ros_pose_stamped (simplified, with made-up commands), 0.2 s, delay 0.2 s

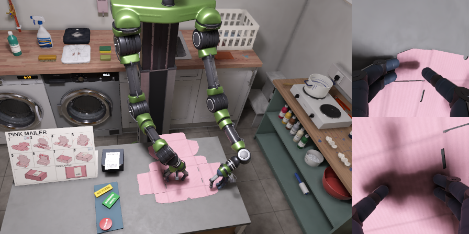R 584 -50 19, 0 -1 -100, -23 -97 1, 70, tips 0 -43 145, 12 43 147, -12 44 147. L 685 154 28, 17 -38 -91, 6 -92 40, 36, tips 0 26 146, 12 -25 147, -12 -28 146. Base. Camera 1363 -411 1354, -66 27 -70, 28 95 9
right_pose: {position: {x: 0.5837, y: -0.0500, z: 0.0192}, orientation: {x: 0.993, y: -0.115, z: 0.002, w: 0.005}}
right_gripper: {position: 0.0696}
right_thumb: {thumb_x: 0.0000, thumb_y: -0.0431, thumb_z: 0.1451}
right_index: {index_x: 0.0115, index_y: 0.0432, index_z: 0.1467}
right_middle: {middle_x: -0.0115, middle_y: 0.0439, middle_z: 0.1466}
left_pose: {position: {x: 0.6848, y: 0.1536, z: 0.0276}, orientation: {x: 0.976, y: 0.044, z: 0.076, w: 0.199}}
left_gripper: {position: 0.0359}
left_thumb: {thumb_x: 0.0000, thumb_y: 0.0264, thumb_z: 0.1455}
left_index: {index_x: 0.0115, index_y: -0.0251, index_z: 0.1466}
left_middle: {middle_x: -0.0115, middle_y: -0.0282, middle_z: 0.1460}
base: {forward: 0.0000, left: 0.0000, turn_left: 0.000}

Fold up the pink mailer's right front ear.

right_pose: {position: {x: 0.5830, y: -0.0503, z: 0.0123}, orientation: {x: 0.993, y: -0.114, z: 0.000, w: 0.004}}
right_gripper: {position: 0.0709}
right_thumb: {thumb_x: 0.0000, thumb_y: -0.0463, thumb_z: 0.1461}
right_index: {index_x: 0.0115, index_y: 0.0429, index_z: 0.1471}
right_middle: {middle_x: -0.0115, middle_y: 0.0409, middle_z: 0.1467}
left_pose: {position: {x: 0.6831, y: 0.1390, z: 0.0595}, orientation: {x: 0.973, y: 0.026, z: 0.037, w: 0.226}}
left_gripper: {position: 0.0235}
left_thumb: {thumb_x: 0.0000, thumb_y: 0.0265, thumb_z: 0.1455}
left_index: {index_x: 0.0115, index_y: -0.0249, index_z: 0.1465}
left_middle: {middle_x: -0.0115, middle_y: -0.0221, middle_z: 0.1473}
base: {forward: 0.0000, left: -0.0001, turn_left: 0.000}
